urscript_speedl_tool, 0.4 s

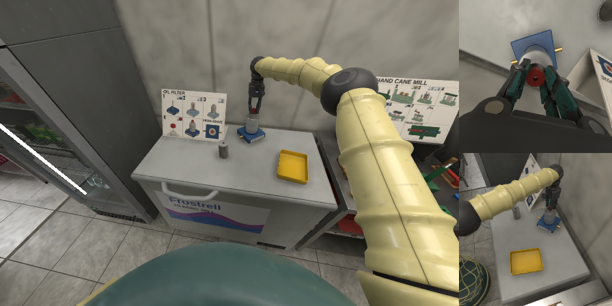R 146 457 834, 0 100 0, -100 0 1, 30. Camera 656, 0 70 71, 100 0 0

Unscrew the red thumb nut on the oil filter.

speedl(in_tool([0.000, 0.000, 0.000, 0.02, 0.02, 0.30]), a=5)
rq_move(148)
